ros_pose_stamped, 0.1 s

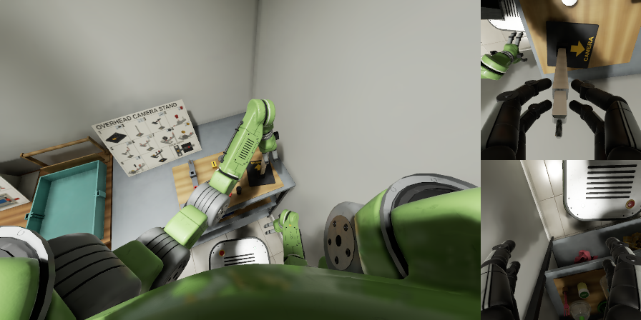R 216 -249 647, 0 0 -100, 0 100 0, 126, tips 18 -74 147, 18 74 147, -18 74 147, -18 -74 147. L 459 -181 1083, 0 -26 -97, 100 5 -2, 27, tips 18 22 146, 18 -21 147, -18 -21 146, -18 21 147. Base. Head -7 59. Camera 100 -10 1666, 51 -7 -85, -13 -99 0
right_pose: {position: {x: 0.2163, y: -0.2494, z: 0.6474}, orientation: {x: 0.000, y: -1.000, z: -0.001, w: 0.001}}
right_gripper: {position: 0.1261}
right_thumb: {thumb_x: 0.0184, thumb_y: -0.0739, thumb_z: 0.1467}
right_index: {index_x: 0.0184, index_y: 0.0737, index_z: 0.1467}
right_middle: {middle_x: -0.0184, middle_y: 0.0737, middle_z: 0.1467}
right_ring: {ring_x: -0.0184, ring_y: -0.0737, ring_z: 0.1467}
left_pose: {position: {x: 0.4587, y: -0.1806, z: 1.0832}, orientation: {x: 0.683, y: 0.719, z: -0.095, w: 0.088}}
left_gripper: {position: 0.0272}
left_thumb: {thumb_x: 0.0180, thumb_y: 0.0218, thumb_z: 0.1462}
left_index: {index_x: 0.0184, index_y: -0.0214, index_z: 0.1467}
left_middle: {middle_x: -0.0184, middle_y: -0.0211, middle_z: 0.1463}
left_ring: {ring_x: -0.0184, ring_y: 0.0212, ring_z: 0.1467}
base: {forward: 0.0000, left: 0.0000, turn_left: 0.000}
head: {pan: -0.127, tilt: 1.024}

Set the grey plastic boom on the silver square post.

right_pose: {position: {x: 0.2163, y: -0.2495, z: 0.6473}, orientation: {x: 0.000, y: -1.000, z: -0.001, w: 0.001}}
right_thumb: {thumb_x: 0.0184, thumb_y: -0.0738, thumb_z: 0.1467}
right_index: {index_x: 0.0184, index_y: 0.0736, index_z: 0.1467}
right_middle: {middle_x: -0.0184, middle_y: 0.0736, middle_z: 0.1467}
right_ring: {ring_x: -0.0184, ring_y: -0.0736, ring_z: 0.1467}
left_pose: {position: {x: 0.4580, y: -0.1804, z: 1.0924}, orientation: {x: 0.683, y: 0.719, z: -0.095, w: 0.089}}
left_gripper: {position: 0.0345}
left_thumb: {thumb_x: 0.0180, thumb_y: 0.0278, thumb_z: 0.1462}
left_index: {index_x: 0.0184, index_y: -0.0274, index_z: 0.1468}
left_middle: {middle_x: -0.0184, middle_y: -0.0281, middle_z: 0.1463}
left_ring: {ring_x: -0.0184, ring_y: 0.0272, ring_z: 0.1467}
base: {forward: 0.0001, left: -0.0001, turn_left: 0.000}
